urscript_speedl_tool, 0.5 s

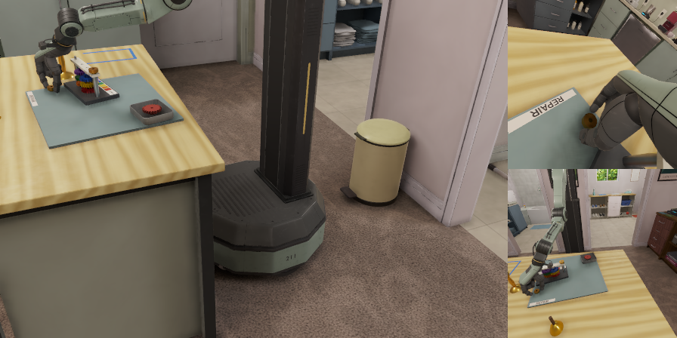R -681 650 1586, -4 100 -6, -80 0 60, 22, tips 19 27 149, 20 85 150, 8 52 90, -13 48 80. Base. Camera 1418, 1 52 85, 100 -2 0

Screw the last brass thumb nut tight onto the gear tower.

speedl(in_tool([0.000, 0.000, 0.000, 0.00, 0.00, 0.00]), a=5)
rq_move(222)
set_thumb([0.001, 0.013, 0.000])
set_index([0.001, -0.006, 0.000])
set_middle([0.000, 0.000, 0.000])
set_ring([0.000, 0.000, 0.000])
set_base([0.000, 0.000, 0.000])
